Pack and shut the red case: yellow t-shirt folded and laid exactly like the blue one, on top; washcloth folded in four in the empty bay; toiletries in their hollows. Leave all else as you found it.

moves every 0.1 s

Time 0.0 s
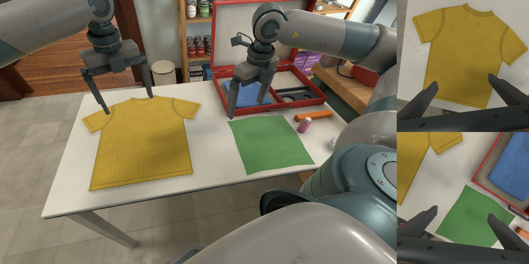C550 R541603366500600500584500554128e621548344 L446591360500600500584500555128e393535294

R500499499 L500499498
B502503495
B507509483
L499499499 B513517466
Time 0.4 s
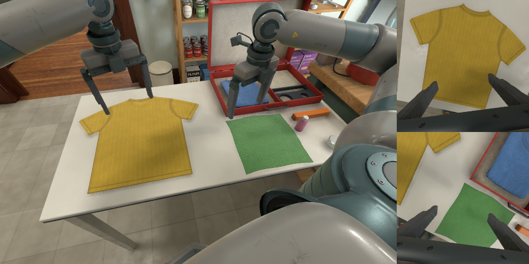C550 R540603366500600500584500554128e620548345 L446591359500600500584500555128e392535292

B519525451
B524531440
B528535434
B529535431
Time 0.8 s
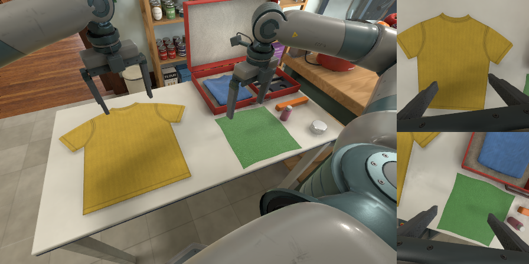C550 R540603366500600500584500554128e620548347 L446591360500600500584500555128e393535291

R500499499 B527533434
B523529441
B519524453
B513516467
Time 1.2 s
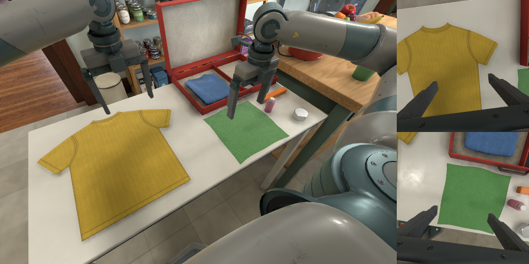C550 R541603366500600500584500554128e622548345 L446591360500600500584500554128e394535293

B506508484
hold
hold
hold
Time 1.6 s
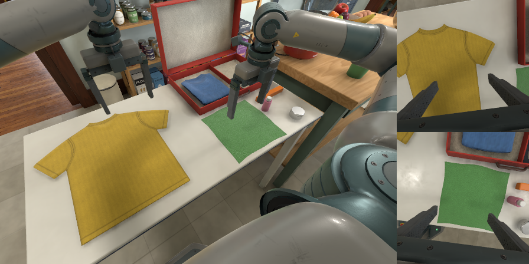C550 R541603366500600500584500554128e621548343 L446591360500600500584500554128e393535294

hold
hold
R482499506500500500486 L513505483500500500486
R465500512500500500471 L527510468500500500471
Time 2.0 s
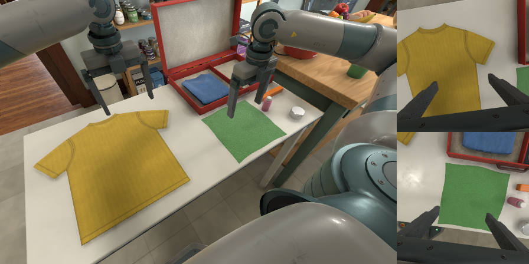C550 R539603367500600500584500554102e621548344 L448592358500600500584500555128e392535294

R450501517 L538516457
R444502519501500500486 L539519454500500500460
R443502519 L539521455500500499460
R443503518501499500485 L537521456500500499468e503511503
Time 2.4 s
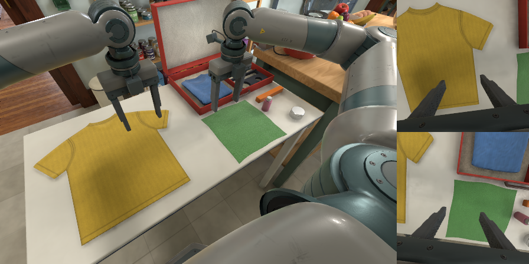C550 R522604374500600500584500554072e606549356 L460598344500600500584500555074e392538293

R443504517e445501531 L535522460
R443505517501500500493 L532522464500499500493
R443506516 L528524468
R443509515501500500493 L526525471499500499493
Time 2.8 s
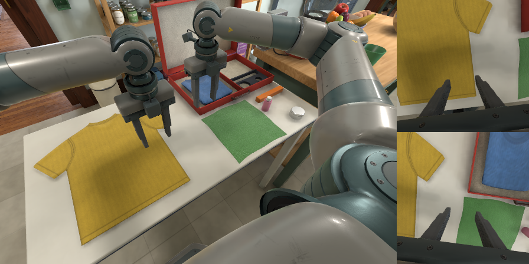C550 R504606380501600500584500555056e588550366 L470605333499600501583500555056e394541295

R443513514 L524526473499500499500
R443518513500500501492 L523526474500500499493
R443522513 L522527476500500500500
R444526512501500501493 L521528477500500500492
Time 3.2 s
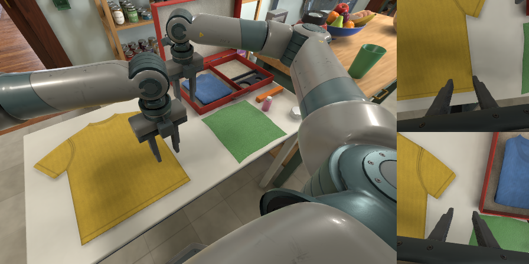C550 R486612384500600499584500555041e571552371 L477614325500600500583500555041e397547297

R444530511 L518529480
R444533511501500500493 L517530482500500500493
R443535510 L514531485
R446536509 L512530487
